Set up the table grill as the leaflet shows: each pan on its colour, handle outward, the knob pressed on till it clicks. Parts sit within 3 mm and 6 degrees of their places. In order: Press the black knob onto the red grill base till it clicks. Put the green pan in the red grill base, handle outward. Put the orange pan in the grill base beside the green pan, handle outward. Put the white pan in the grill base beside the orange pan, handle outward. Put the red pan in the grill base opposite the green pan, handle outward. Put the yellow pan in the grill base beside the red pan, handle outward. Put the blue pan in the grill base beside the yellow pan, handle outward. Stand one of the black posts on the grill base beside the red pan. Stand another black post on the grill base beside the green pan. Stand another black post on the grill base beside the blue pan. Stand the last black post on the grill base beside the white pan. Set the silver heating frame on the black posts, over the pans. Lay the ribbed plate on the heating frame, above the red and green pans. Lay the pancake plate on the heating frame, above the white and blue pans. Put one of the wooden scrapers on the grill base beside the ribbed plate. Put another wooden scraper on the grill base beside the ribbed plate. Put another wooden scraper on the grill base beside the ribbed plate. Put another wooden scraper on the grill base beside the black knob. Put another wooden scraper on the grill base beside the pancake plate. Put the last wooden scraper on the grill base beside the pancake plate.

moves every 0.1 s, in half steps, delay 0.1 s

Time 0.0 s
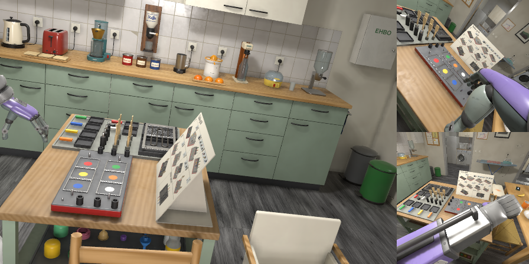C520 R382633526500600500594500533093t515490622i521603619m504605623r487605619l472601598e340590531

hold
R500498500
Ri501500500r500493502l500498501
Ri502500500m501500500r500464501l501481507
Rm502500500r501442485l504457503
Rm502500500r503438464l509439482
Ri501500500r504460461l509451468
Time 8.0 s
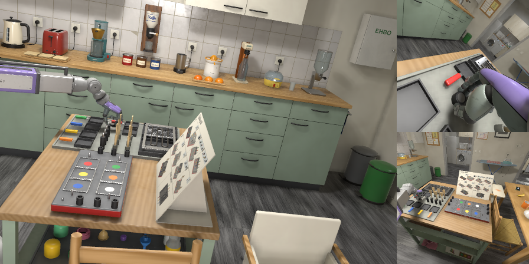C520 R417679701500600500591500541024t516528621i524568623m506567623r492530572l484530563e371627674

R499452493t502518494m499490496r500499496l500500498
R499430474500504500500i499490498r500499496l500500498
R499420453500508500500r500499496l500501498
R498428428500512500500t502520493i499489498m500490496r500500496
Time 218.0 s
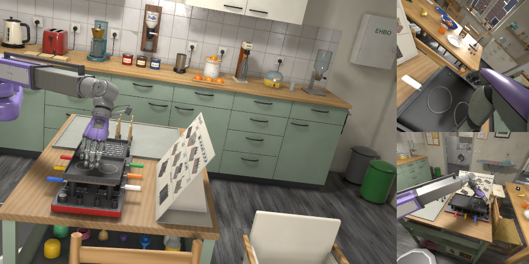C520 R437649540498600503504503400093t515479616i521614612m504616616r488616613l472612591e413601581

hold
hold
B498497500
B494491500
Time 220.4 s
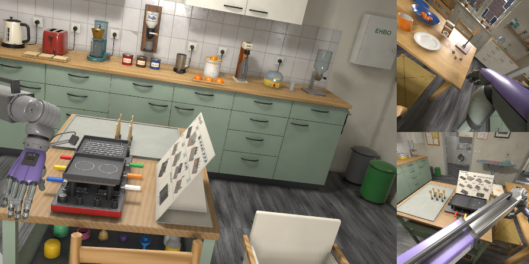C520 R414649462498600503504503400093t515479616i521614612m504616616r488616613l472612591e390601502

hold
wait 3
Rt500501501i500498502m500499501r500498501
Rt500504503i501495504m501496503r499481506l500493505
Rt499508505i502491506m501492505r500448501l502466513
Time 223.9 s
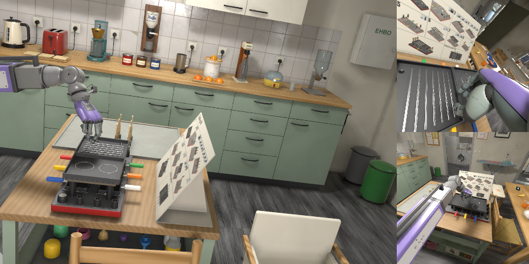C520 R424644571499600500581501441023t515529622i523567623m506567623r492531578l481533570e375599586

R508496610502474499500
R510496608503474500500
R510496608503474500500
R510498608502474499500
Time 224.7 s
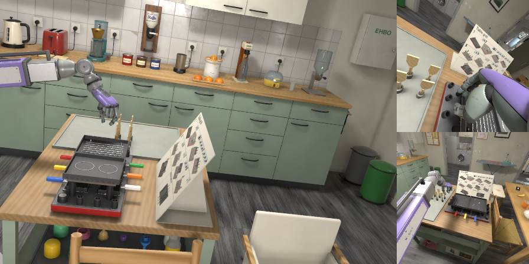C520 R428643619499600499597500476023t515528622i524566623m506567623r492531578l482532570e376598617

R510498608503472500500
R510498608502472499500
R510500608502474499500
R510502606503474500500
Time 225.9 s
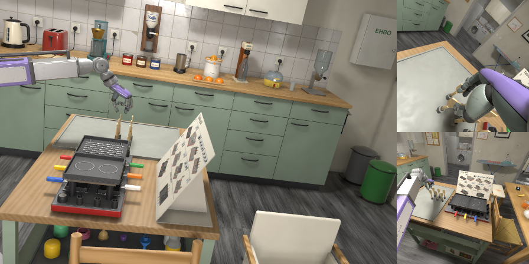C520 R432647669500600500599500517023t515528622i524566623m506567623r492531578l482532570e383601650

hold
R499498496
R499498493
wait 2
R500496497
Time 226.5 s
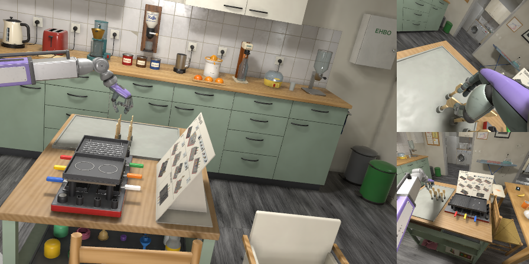C520 R432647668500600500599500517023t515528622i524566623m506567623r492531578l482532570e383601649

hold
R500498497
R499508498499498498500
R499516498
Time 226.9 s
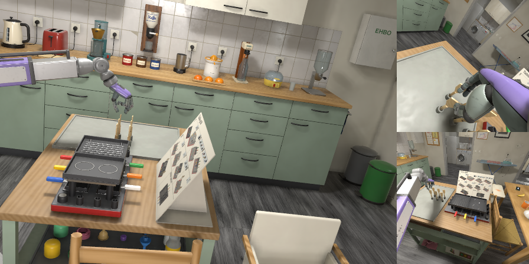C520 R432647668500600500599500517023t515528622i524566623m506567623r492531578l482532570e383601649

R499520498
R497520497t500502500m500499500
R497522497t500502499
R499522498t500507498i499498499m500497499r500499498l501499499
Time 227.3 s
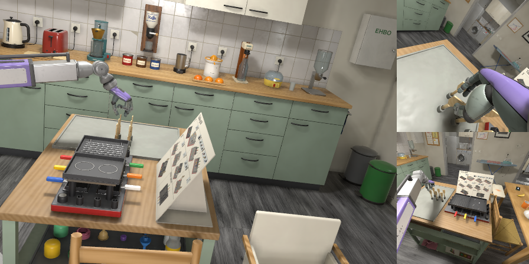C520 R432651668500600499598500518023t515529622i524566623m506567623r492531578l482532570e383604649

R500514497t500501500i500498500m500498500r499500500l500500501
R499508498t500503500i500499500m500499500l501500500
Rt500505499i500498500m500498500r500499497l501500497
Rt500499500i500501500m500500501r500500501l501500501
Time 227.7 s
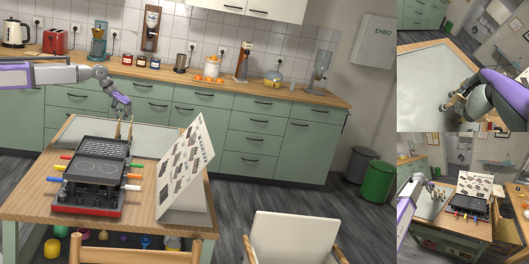C520 R432655668500600500598500518017t515532621i524564623m506564622r491531578l482532570e383608649

Rt500499500i500501500m500499500r500500501l500500501
Rt500503499i500499500m500498499r500500499l501500500
Rt500501501i500499500m500497500r500501500l500501501
Rt500502501i500497500m500496500
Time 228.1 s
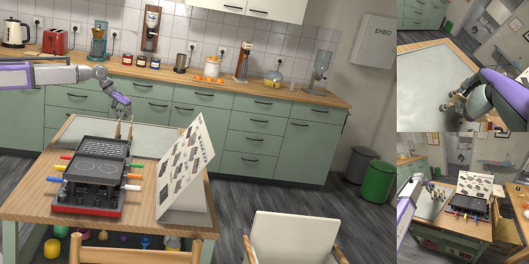C520 R432655668500600500598500518013t515535621i524564623m506563622r491531577l482532569e383608649

Rt499501501m500497501r500500501
Rt500503500i500497500m500496500
Rt500504500i500497500m500495500
Rt500504500m500495500
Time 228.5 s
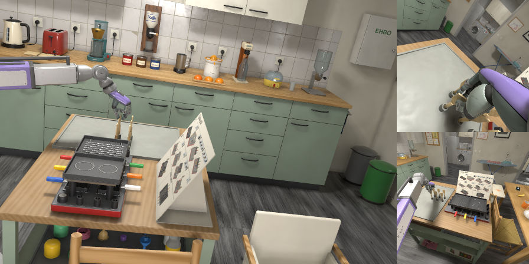C520 R432655668500600500598500518008t515537622i524561623m506558623r491531579l482533570e383608649

Rt500503500i500496499m500495500
Rt500504500i500495499m500496500
Rt500499500m500500499
Rt500503498i499501500m500498499r500500499
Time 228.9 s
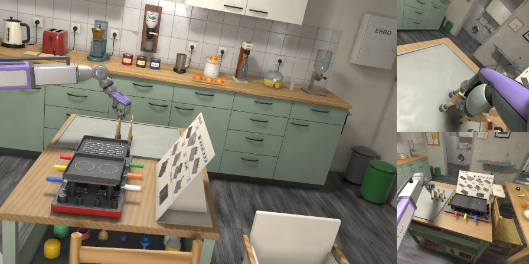C520 R432655668500600500598500518002t515539623i524557622m507554623r491531579l482533570e383608649

Rt501508496i499500500m499496498r500499496l501499498
Rt501510496l502499496
Rt501508497i500497499r500499496
Rt500507498m500496498r500499496l502499496
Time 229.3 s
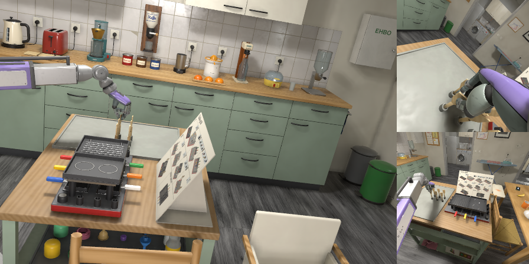C520 R432655668500600500598500518001t516540621i523558622m506554623r492530576l482532568e383608649

Rr500499496l501499496
Rr500499496l501499496
Rr500499496l501499496
R500496497r500499496l501500497
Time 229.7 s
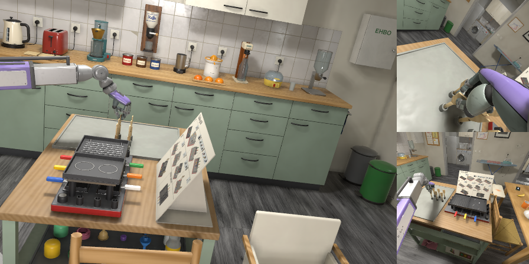C520 R432655668500600500598500518001t515540622i524558622m506554623r492529572l483530563e383608649

R500482497r500499496
R497462497r500499496l500501498
R497448497
R498444494
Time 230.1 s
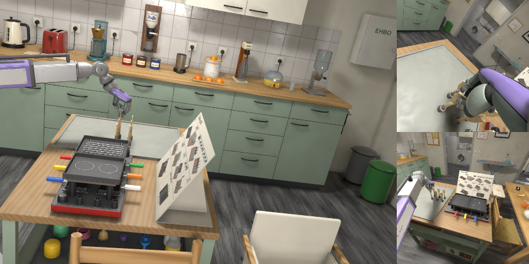C520 R432650668500600500598500518001t515540622i524558622m506554623r492528568l483531559e383605649

R486442475r500500497l500500499
R473444451500498500500
R462454429
R455468418501496502500
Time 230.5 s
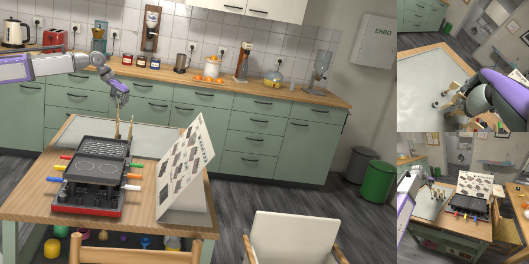C520 R429639661501600500598499519001t515540622i524558622m506554623r492528566l483531557e380595644

R451478407501496502500
R457486405500496500500
R465492403498496501500
R476496399498496501500
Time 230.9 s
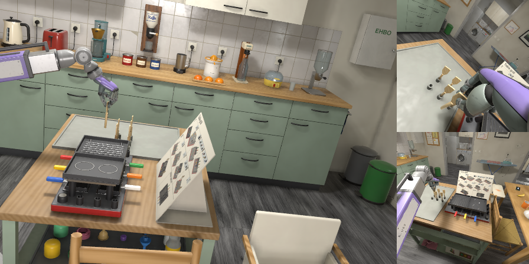C520 R419635642501600500598499521001t515540622i524558622m506554623r492528566l483531557e370591627

R496500398500496500500
R514502397501496502500
R526506403500496503500
R531508414498496501500
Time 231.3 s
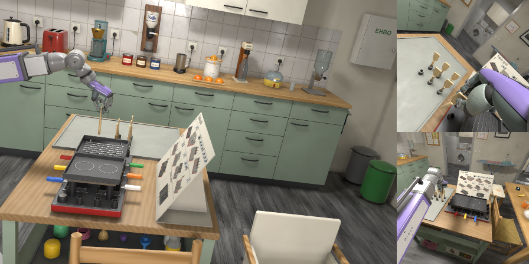C520 R419635621500600501597500524001t515540622i524558622m506554623r492528566l483531557e369592609

R525514441
R514520467
R505516485
hold
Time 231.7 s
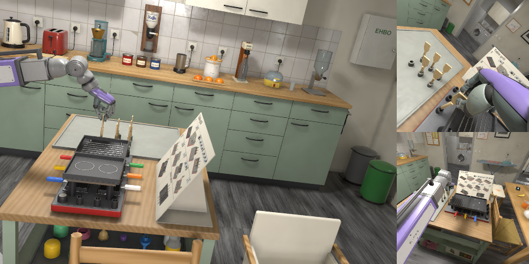C520 R424639610499600500597500526001t515540622i524558622m506554623r492528566l483531557e374594598

hold
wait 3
R498500501
hold
hold
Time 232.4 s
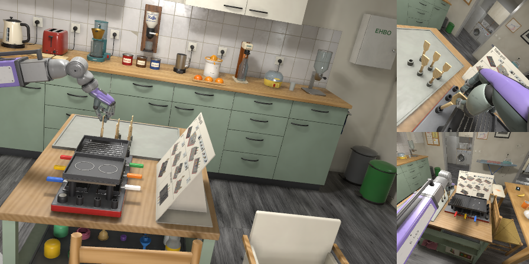C520 R424639610500600500597500526001t515540622i524558622m506554623r492528566l483531557e374595598

hold
R496502501499498496500
R496506501498496494500
R497512500
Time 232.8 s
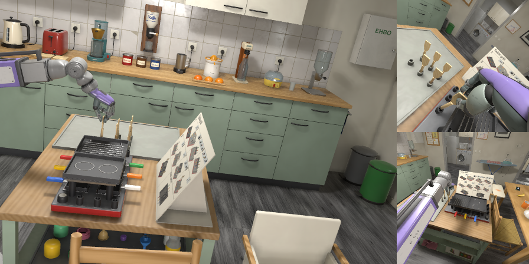C520 R424640610501600499596499527001t515540622i524558622m506554623r492528566l483531557e373595598

R499518498
R499520498
R499520498
R499522498
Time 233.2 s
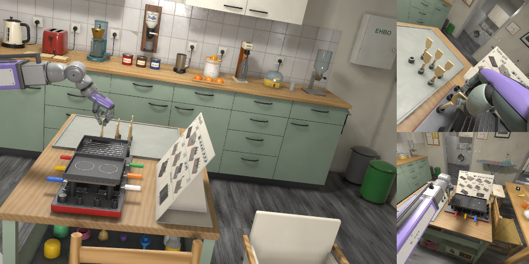C520 R424644610502600499596498527001t515540622i524558622m506554623r492528566l483531557e373599598

R499524498
R499520498
R499514498
R499510498
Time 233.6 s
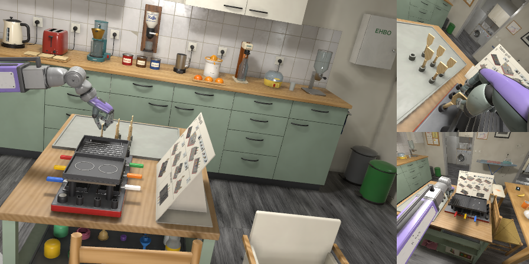C520 R424649610502600499596498527001t515540622i524558622m506554623r492528566l483531557e372603598

R499506498
hold
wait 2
R500498500t499505498i499499500r500501499
Rt500502500i500499500m500499500r500500499
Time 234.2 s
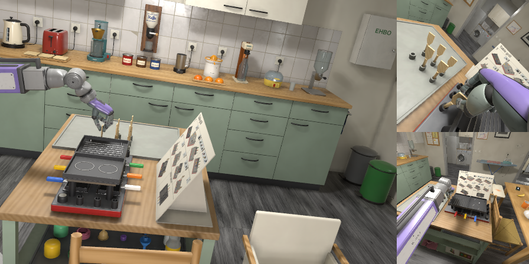C520 R424650610502600499596498527001t515540622i524558622m506554623r492528566l483531557e372604598

Rt500499500i500500499m500501500r500499500
Ri500501500r500499500
Rt500499500m500501500
Rt500499500i500502500m500501500
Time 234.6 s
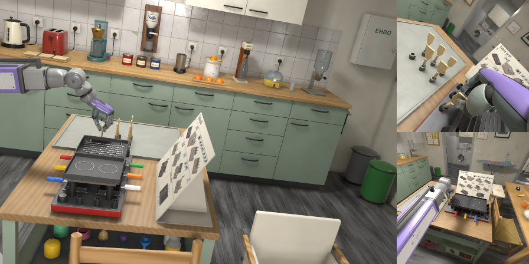C520 R424650610502600499596498527003t515539622i524558622m506555623r492527566l483531557e372604598

Rt500497500i501503500m500503500
Rt500492500i501508501m500508500r500501503l500500502
Ri500508501m500509500r499503507l500500505
Rr499502507l500499507
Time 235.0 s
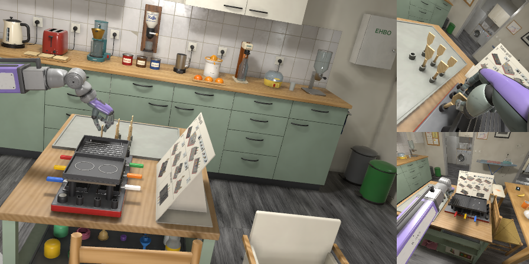C520 R424650610502600499596498527010t515536622i524562622m506558623r492528566l483531558e372604598

Rl500501508
Rr500500504
R499496498i500499500r500501503l500501504
R499480498i500498500r500501503
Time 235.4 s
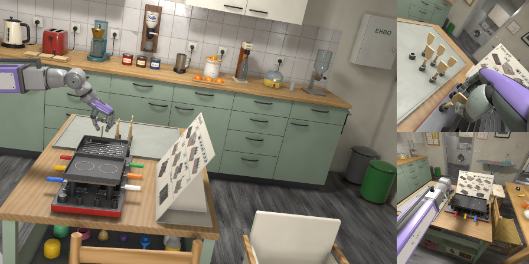C520 R424650610502600499596498527021t515531622i524568623m506565623r492530574l483531566e372604598

R500462500t500498500i500499500m500502500l500501502
R506456516l500501502
R513462536m500501500r500501501l500501502
R523476565500502500500l500501502
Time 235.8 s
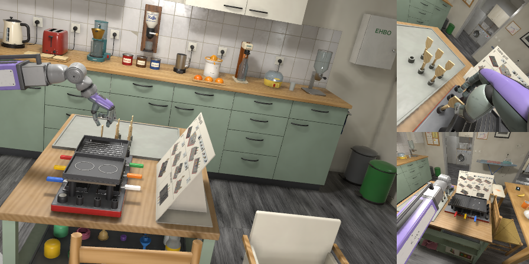C520 R424643611502600499596498527022t515529622i524567623m506566623r492531577l482532568e373599599

R532488589500504500500
R536498599500506500500
R536502599501506502500l500500501
R537502600503504500500
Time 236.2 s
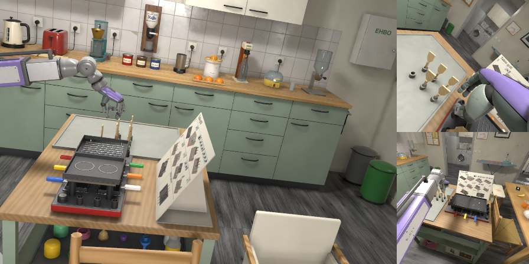C520 R431641628502600498597499525023t515529622i524567623m506567623r492532578l482532570e380596614

R537502603503504500500
R536504599503504500500
R535508597502504499500
R533510596502504499500
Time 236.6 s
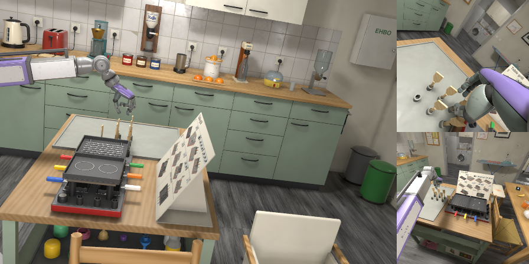C520 R439641650500600499598500521023t515529622i524567623m506567623r492532579l482532570e389596633

R530512586503504500500
R520520557
R509524529500502500500
R502516509
